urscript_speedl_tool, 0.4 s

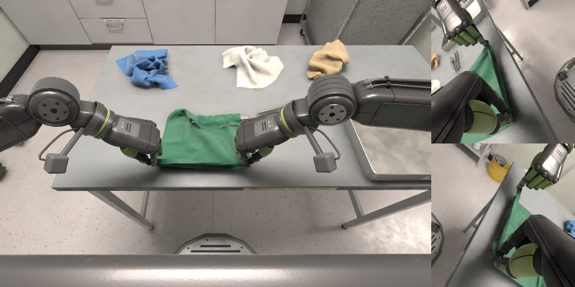R 79 446 230, -1 100 1, -100 -1 4, 0, tips 14 41 125, 17 54 126, 6 45 63, -10 43 56, -22 42 51. L -154 447 227, 0 100 0, -100 0 -4, 0, tips 13 -41 125, 17 -51 126, 7 -45 63, -10 -43 56, -22 -42 51. Base. Head 0 58. Camera 1326, 0 85 53, 100 0 0

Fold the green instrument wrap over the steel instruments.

speedl(in_tool([0.026, -0.001, 0.068, 0.00, 0.00, 0.00]), a=5) # right
rq_move(254) # right
set_thumb([0.000, 0.000, 0.000]) # right
set_index([0.000, 0.000, 0.000]) # right
set_middle([0.000, 0.000, 0.000]) # right
set_ring([0.000, 0.000, 0.000]) # right
set_little([0.000, 0.000, 0.000]) # right
speedl(in_tool([0.024, 0.000, 0.066, 0.00, 0.00, 0.00]), a=5) # left
rq_move(255) # left
set_thumb([0.000, 0.000, 0.000]) # left
set_index([0.000, 0.000, 0.000]) # left
set_middle([0.000, 0.000, 0.000]) # left
set_ring([0.000, 0.000, 0.000]) # left
set_little([0.000, 0.000, 0.000]) # left
set_base([0.000, 0.000, 0.000])
set_head([0.00, 0.00])
